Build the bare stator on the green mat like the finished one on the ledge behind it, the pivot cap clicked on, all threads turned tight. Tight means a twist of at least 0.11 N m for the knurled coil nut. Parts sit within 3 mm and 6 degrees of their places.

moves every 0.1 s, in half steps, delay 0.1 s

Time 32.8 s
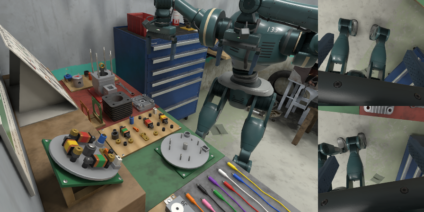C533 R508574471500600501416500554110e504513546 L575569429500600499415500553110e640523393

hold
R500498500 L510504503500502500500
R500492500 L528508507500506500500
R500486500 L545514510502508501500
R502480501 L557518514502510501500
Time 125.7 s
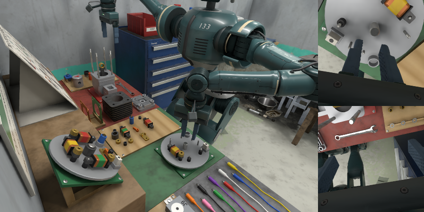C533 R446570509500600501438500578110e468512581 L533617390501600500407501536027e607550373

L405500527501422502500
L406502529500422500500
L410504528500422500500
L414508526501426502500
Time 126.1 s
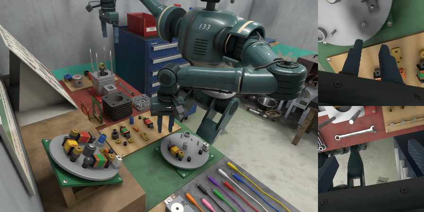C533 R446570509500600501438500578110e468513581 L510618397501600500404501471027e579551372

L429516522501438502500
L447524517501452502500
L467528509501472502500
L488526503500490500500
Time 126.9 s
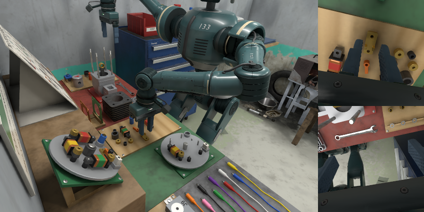C533 R446570509500600501438500578110e468513581 L497624401500600500422500438027e566555375

hold
L500506500
L499512498
L501518497
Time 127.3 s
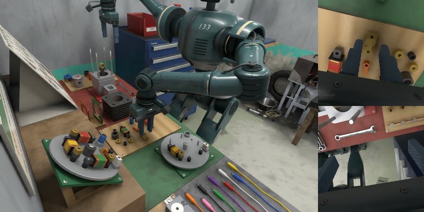C533 R446570509500600501438500578110e468513581 L497626401500600500422500438027e566555375

L500522500
L501524502
L500522500e496502501
L500516500
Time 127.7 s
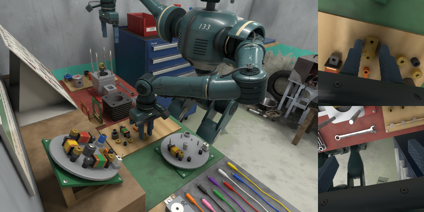C533 R446570509500600501438500578110e468512581 L497631401500600500422500438027e566557376

L500508500
L500504500
hold
hold
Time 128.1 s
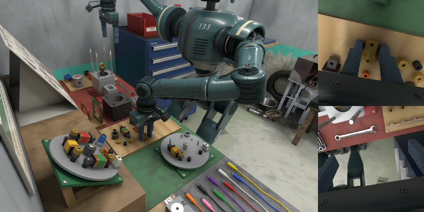C533 R446570509500600501438500578110e468512581 L497632401500600500422500438027e565557376

L500500500500500500473
hold
hold
hold
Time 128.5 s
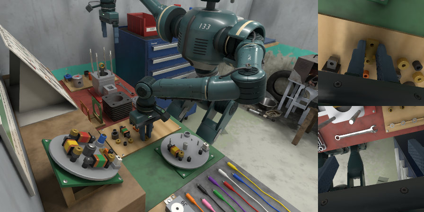C533 R446570509500600501438500578110e468512581 L497632401500600500422500438018e565557376

L500496500
L502480499
L504460499
L520440496
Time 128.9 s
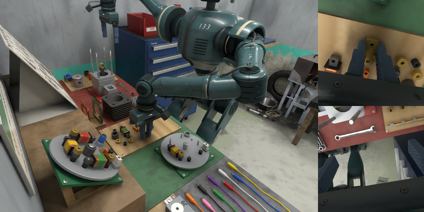C533 R446570509500600501438500578110e468512581 L498627400500600500422500438017e566555375

L541430494
L568438488
L589458481
L601478478
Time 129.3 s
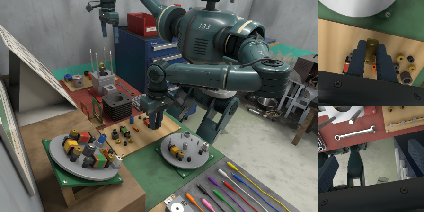C533 R446570509500600501438500578110e468512581 L511615398500600500422500438017e581550372

L606494479
L606500479
L604504480
L592510482
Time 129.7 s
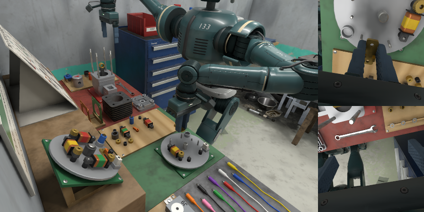C533 R446570509500600501438500578110e468512581 L534614394500600500422500438017e606550373

L572516486
L539524491
L512530497
L500520500
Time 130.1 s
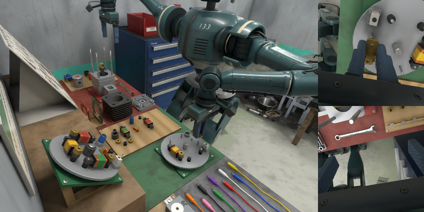C533 R446570509500600501438500578110e468512581 L544619392500600500422500438017e617552375

hold
L500500500498500501500
hold
hold
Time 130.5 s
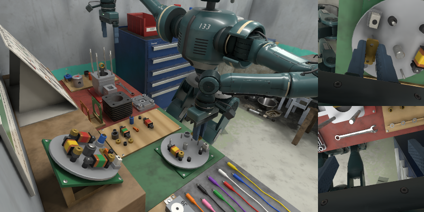C533 R446570509500600501438500578110e468512581 L544619392500600500422500438017e617552375

L497504499
L497508499500498500500
L500510500
L500510500
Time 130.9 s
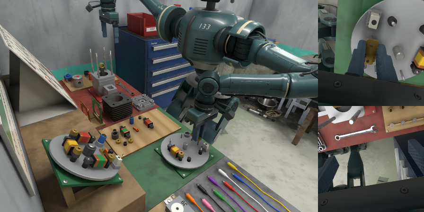C533 R446570509500600501438500578110e468512581 L544621392500600500422500437017e616553375

L500510500
L500510500
hold
L500502500
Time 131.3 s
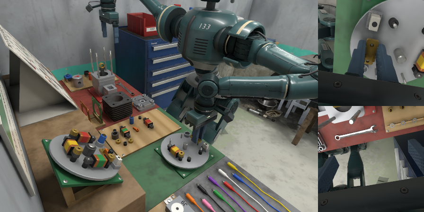C533 R446570509500600501438500578110e468512581 L544623392500600500422500437017e616553375

hold
hold
L500508500e497492497
L500514500e496496500
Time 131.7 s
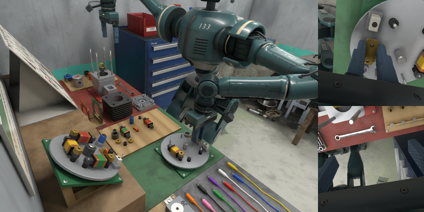C533 R446570509500600501438500578110e468512581 L544624392500600500422500437017e616553375

L499516498
L500516500
L500512500
L499508498
